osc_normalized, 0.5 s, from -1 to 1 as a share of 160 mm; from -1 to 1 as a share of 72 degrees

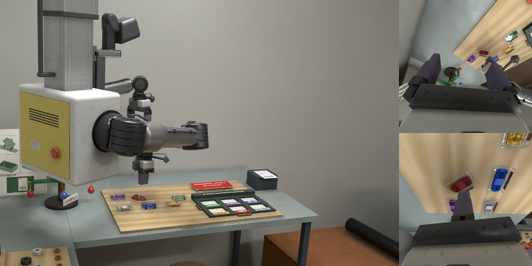R 464 109 859, 0 0 -100, -32 -95 0, 0. L 586 272 1086, 0 0 -100, 0 -100 0, 94. Base. Camera -846 -1172 1493, 78 59 -22, 61 -79 7

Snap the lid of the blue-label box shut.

[-0.030, -0.108, 0.011, 0.001, -0.002, -0.117, 1.00, 0.000, 0.000, 0.000, 0.000, 0.000, 0.000, -1.00, 0.000, 0.000, 0.000]
